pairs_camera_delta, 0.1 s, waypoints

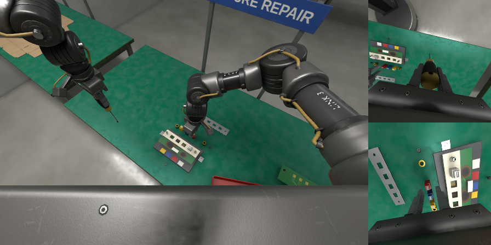R 45 46 747, 0 50 87, -59 70 -40, 30. L -301 -80 570, 0 50 86, -80 -51 30, 32. Base. Head 0 60. Camera 1527, 0 -50 -87

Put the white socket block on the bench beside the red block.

R: position x=-8 y=+19 z=-34 rotation rx=-0.1 ry=+0.1 rz=+0.1 | L: position x=+0 y=+0 z=+0 rotation rx=+0.1 ry=+0.5 rz=+0.8 grip=-32 | base forward=+0 left=+0 turn_left=+0.0 | head pan=+0.6 tilt=-0.3
